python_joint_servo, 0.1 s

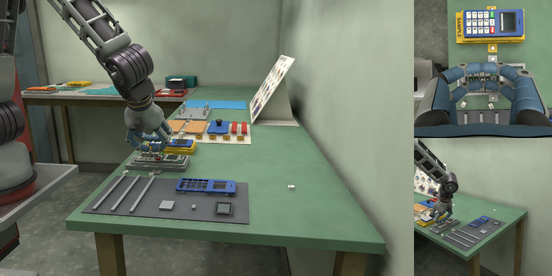R joints 5 12 126 38 50 -32, 728 79 872, 1 47 -88, 100 0 1, 0, tips 18 -8 130, 18 5 130, -18 10 131, -18 -10 131. Torso joints 263. Base. Camera 964 -663 1141, -11 95 -31, 99 12 0
arm.servo_j([0.095, 0.217, 2.202, 0.658, 0.877, -0.565])
arm.gripper.move(0.000)
arm.move_thumb(0.018, -0.008, 0.130)
arm.move_index(0.018, 0.005, 0.130)
arm.move_middle(-0.018, 0.010, 0.131)
arm.move_ring(-0.018, -0.010, 0.131)
torso.move(0.263)
base.move(0.000, 0.000, 0.000)

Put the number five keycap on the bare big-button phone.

arm.servo_j([0.086, 0.228, 2.201, 0.652, 0.878, -0.559])
arm.move_thumb(0.018, -0.008, 0.129)
arm.move_index(0.018, 0.003, 0.129)
arm.move_middle(-0.018, 0.006, 0.129)
arm.move_ring(-0.018, -0.006, 0.129)
